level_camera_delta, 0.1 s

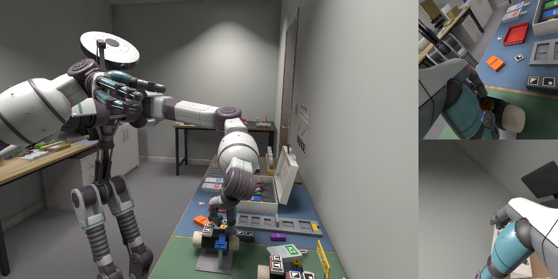R -138 32 603, 97 18 -15, -18 13 -98, 119, tips 21 -14 152, 30 130 154, 6 130 155. L 48 525 847, 1 100 1, 54 0 -84, 20, tips 24 -30 133, 26 -86 135, 9 -54 92. Base. Camera 626, 0 22 97, 100 0 0

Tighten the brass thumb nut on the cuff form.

R501500501t500500500 L501500498499447501499t500500500i500500500m500500500 B500500500
